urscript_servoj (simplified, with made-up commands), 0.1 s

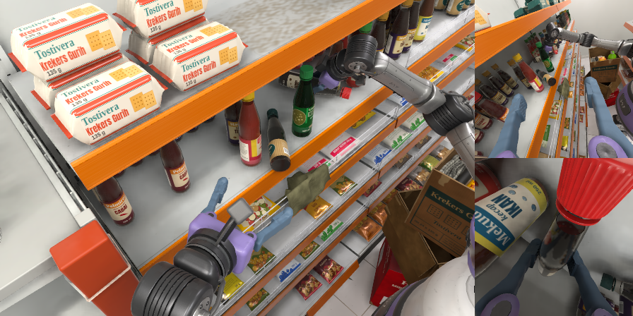R joints 103 32 -63 77 -118 96 11, 656 -247 1354, 66 -5 -75, -31 89 -33, 43. L joints 89 51 -17 102 -62 87 -5, 384 236 1507, 35 -88 -31, -94 -33 -11, 100. Torso joints 316. Camera 138 440 1952, 55 -41 -73, -66 -75 -7
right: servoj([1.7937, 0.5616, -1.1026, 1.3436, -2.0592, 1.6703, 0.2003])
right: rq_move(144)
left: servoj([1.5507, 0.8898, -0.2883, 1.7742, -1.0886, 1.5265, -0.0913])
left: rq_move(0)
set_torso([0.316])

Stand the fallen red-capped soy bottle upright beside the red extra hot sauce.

right: servoj([1.7955, 0.5615, -1.1014, 1.3474, -2.0577, 1.6747, 0.2047])
right: rq_move(168)
left: servoj([1.5503, 0.8911, -0.2871, 1.7761, -1.0878, 1.5263, -0.0904])
